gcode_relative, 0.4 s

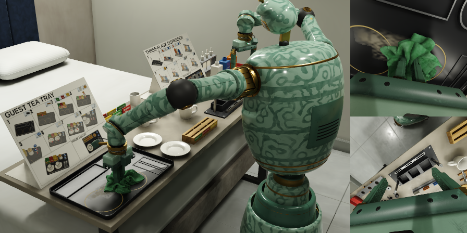R 452 -135 241, 0 0 -100, 0 100 0, 110. L 224 663 25, 0 0 -100, 38 -93 0, 15. Base. Camera -938 1249 903, 73 -52 -44, -58 -81 0

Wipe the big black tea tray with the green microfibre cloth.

T2 G91 G1 X-26.1 Y62.7 Z-1.4 A0.0 B0.0 C0.0 S7.2
